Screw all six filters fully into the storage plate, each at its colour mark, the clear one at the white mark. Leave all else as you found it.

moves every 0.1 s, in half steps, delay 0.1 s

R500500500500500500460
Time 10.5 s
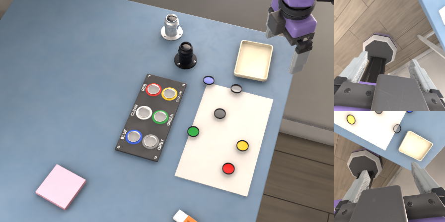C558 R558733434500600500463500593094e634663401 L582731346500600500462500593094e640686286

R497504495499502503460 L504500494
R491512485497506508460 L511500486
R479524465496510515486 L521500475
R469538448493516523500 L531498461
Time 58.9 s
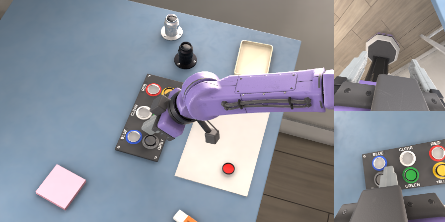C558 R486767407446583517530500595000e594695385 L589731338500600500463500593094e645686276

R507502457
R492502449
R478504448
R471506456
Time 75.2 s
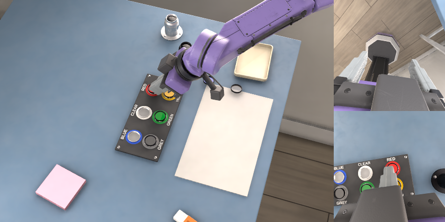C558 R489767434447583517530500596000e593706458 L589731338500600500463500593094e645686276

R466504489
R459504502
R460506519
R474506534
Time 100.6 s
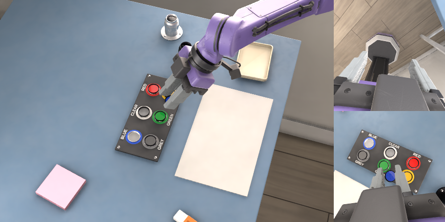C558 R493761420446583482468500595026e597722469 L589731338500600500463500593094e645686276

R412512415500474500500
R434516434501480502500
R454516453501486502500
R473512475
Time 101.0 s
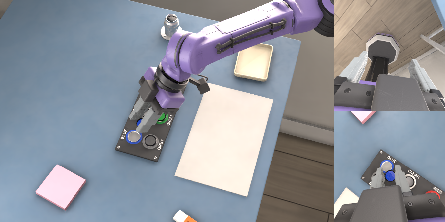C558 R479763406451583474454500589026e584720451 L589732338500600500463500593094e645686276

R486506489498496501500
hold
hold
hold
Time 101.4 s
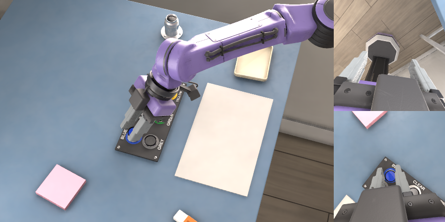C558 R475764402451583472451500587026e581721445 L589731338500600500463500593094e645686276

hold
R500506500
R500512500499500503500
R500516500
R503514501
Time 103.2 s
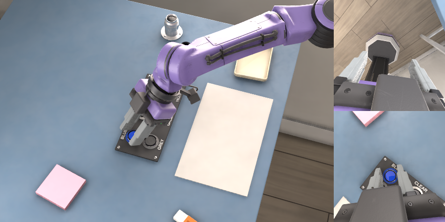C558 R475767402451582472451500587034e582722446 L589731338500600500463500593094e645686276

hold
hold
hold
hold
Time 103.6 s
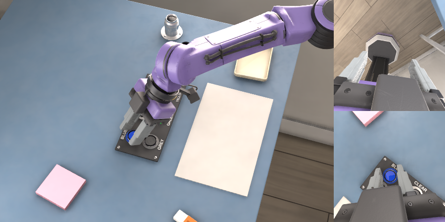C558 R475767402452583472451500587034e581722446 L589731338500600500463500593094e645686276

R502500499500500500488
hold
hold
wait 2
R500500500500500500496
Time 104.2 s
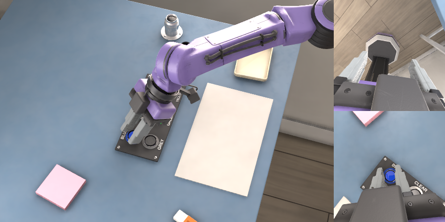C558 R475767402451583473451500587026e581722446 L589731338500600500463500593094e645686276

R500502500
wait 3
R501502502500514500500
R499502503500530500500
R498504505500556500500e503482496
R499504507499578498500
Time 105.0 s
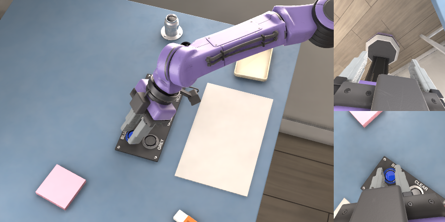C558 R475767402450583475456500590026e582721446 L589731338500600500463500593094e645686276

R500504509499600498500
R501504511499616498500e481470425
R502504510500620500500
R502502510501614502500
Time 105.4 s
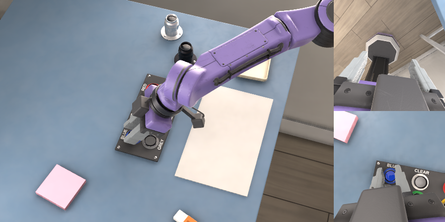C558 R475767404445583502503500600026e580716440 L589731338500600500463500593094e645686276

R503502507501594502500
R503502505501572502500
R502500504501546502500
R501500502501526502510
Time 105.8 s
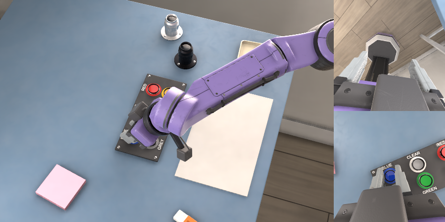C558 R475767405454583531556499583026e577716423 L589732338500600500463500593094e645686276

R501500502499512503509
R500498500
R502486499
R500478500500496500500
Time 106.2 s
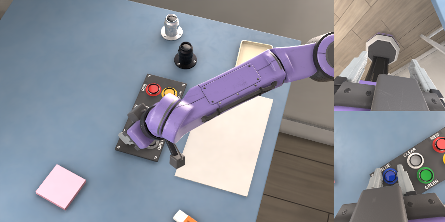C558 R476767405457583536565500576035e576717418 L589731338500600500463500593094e645686276

R491478500500480500500
R481486502500460500465
R473496504500444500500e503500554
R472502506500440500500e505506557
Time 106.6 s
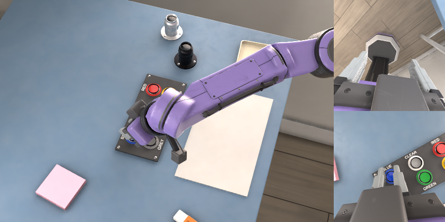C558 R475764405454583533558500581005e577715420 L589731338500600500463500593094e645686276

R479510503500452500500e503512545
R489514501500468500500
R502516504
R511512508500492500500
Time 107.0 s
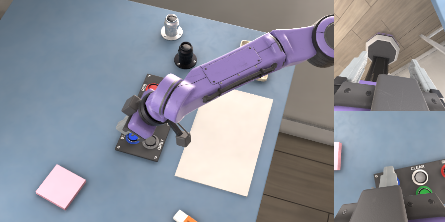C558 R471765406447583519533500594000e577717428 L589731338500600500463500593094e645686276

R517508518
R522504523
R528502518
R536502507
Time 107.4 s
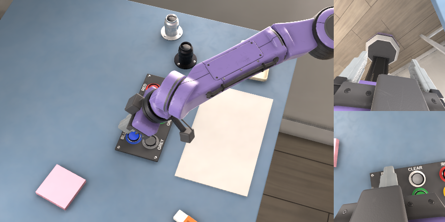C558 R472767408446583517530500595000e579716433 L589732338500600500463500593094e645686276

R539504493
R535504481
R523504474
R510504469
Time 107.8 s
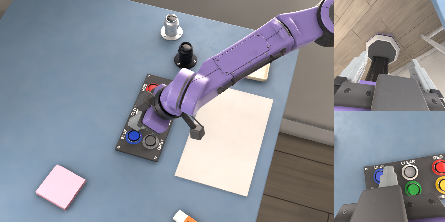C558 R478767409446583517530500595000e581713439 L589731338500600500463500593094e645686276

R498504468
R492506468
R490506474
R491508480
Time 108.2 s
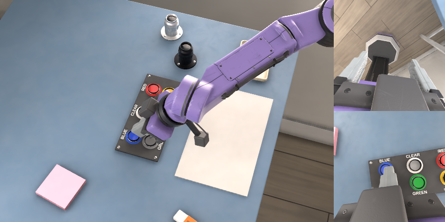C558 R479767405447583517530500595000e580713437 L589731338500600500463500593094e645686276

R492506488
R495506494
hold
hold
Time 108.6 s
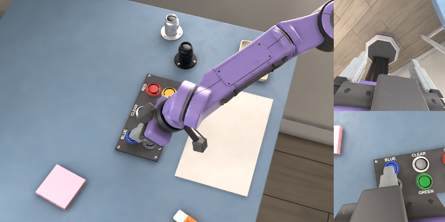C558 R479767402447583517530500595000e580713435 L589731338500600500463500593094e645686276

hold
R495506494
R491506486
R482504484
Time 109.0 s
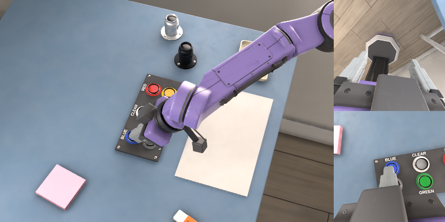C558 R478767402447583517530500595000e580713434 L589731338500600500463500593094e645686276

R469504486
R462504498
R458504513
R470506530
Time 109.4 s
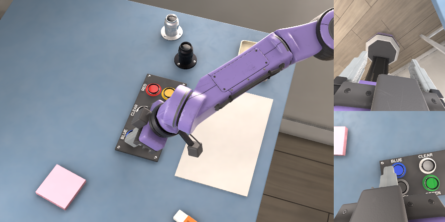C558 R475767399447583517530500595000e578714429 L589731338500600500463500593094e645686276

R484506541
R500504547e504506531
R511504552
R524504546
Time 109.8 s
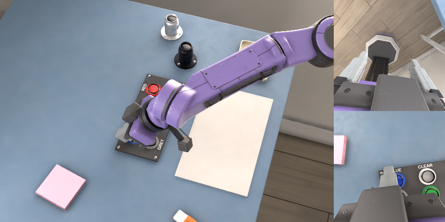C558 R471767403446583516530500595000e577716428 L589732338500600500463500593094e645686276

R532504531
R539504513
R541504494
R534504478
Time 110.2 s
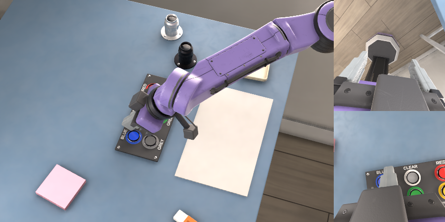C558 R475767410446583517530500595000e580715437 L589732338500600500463500593094e645686276

R521504464
R506504455
R493504448
R481506449
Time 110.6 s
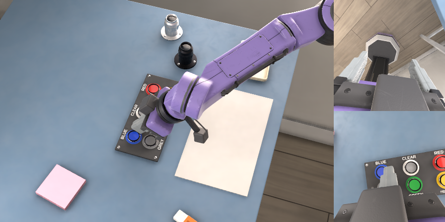C558 R480767407447583517530499595000e581713439 L589731338500600500463500593094e645686276

R474506459
R467504482
R462504498
R461504516
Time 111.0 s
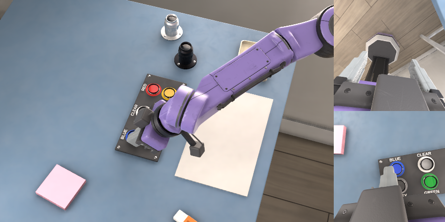C558 R477767399447583517530500595000e578714431 L589731338500600500462500593094e645686276

R470504530
R486504542
R500504548e504506533
R510502550
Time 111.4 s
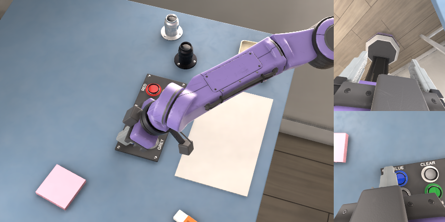C558 R471767401447583516530501595000e577716427 L589732338500600500463500593094e645686276

R516502543
R517496532
R514488520
R522486510
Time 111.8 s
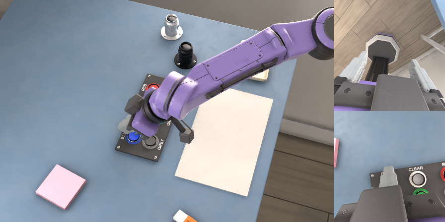C558 R472767408446583517530500595000e578716433 L589732338500600500463500593094e645686276

R533488496
R541496488
R539502480
R527506477 L500500500
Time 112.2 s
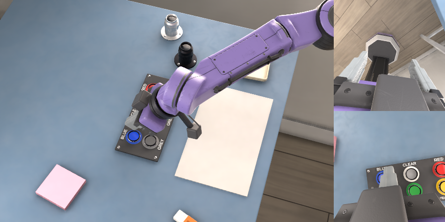C558 R477765409447583517530500595000e580714438 L589731338500600500463500593094e645686276

R511510473
R498512477
R491512480
R490508483
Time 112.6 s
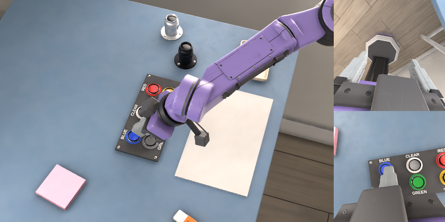C558 R480767405447583517530500595000e581713438 L589731338500600500463500593094e645686276

R492506482 L500500500
R492506484
hold
hold
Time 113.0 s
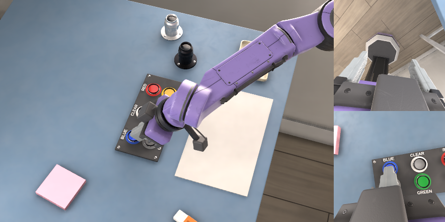C558 R479767403447583517530500595000e580713435 L589731338500600500463500593094e645686276

hold
hold
R499490498
R508474498
R529450502e517478532
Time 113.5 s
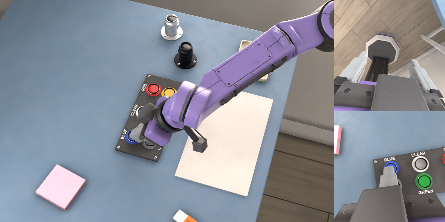C558 R479767402447583517530500595000e580713435 L589731338500600500463500593094e645686276

R556430507500500500540e529466553
R584418509500500500540e542460571
R602418510500500500540e551460580
R604428511500500500540e552468577
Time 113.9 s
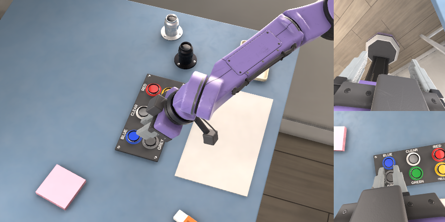C558 R485758402447583517530500595034e583708441 L589731338500600500463500593094e645686276

R597442510500500500540e546478567 L499500498
R579456508499500498521
R560470505
R537482503501502497500
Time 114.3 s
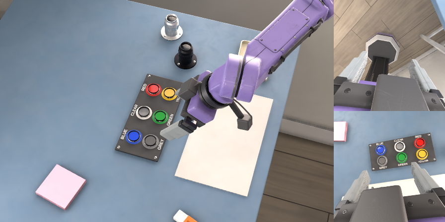C558 R501747404446583516530500596094e591704453 L589731338500600500463500593094e645686276

hold
hold
hold
R500500500500500500500
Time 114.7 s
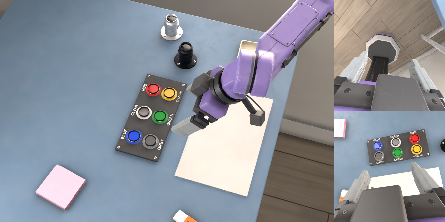C558 R505745404447583517530500595094e593703455 L589731338500600500463500593094e645686276

hold
hold
hold
hold
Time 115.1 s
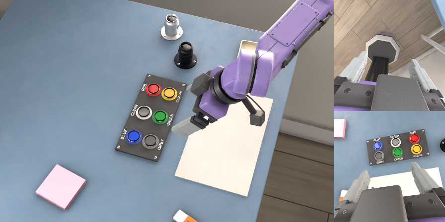C558 R505745405447583517530500595094e593703455 L589731338500600500463500593094e645686276

hold
hold
hold
hold
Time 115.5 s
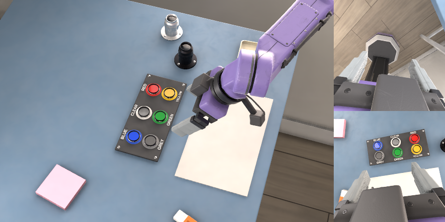C558 R505745405447583517530500595094e593703455 L589731338500600500463500593094e645686276

done
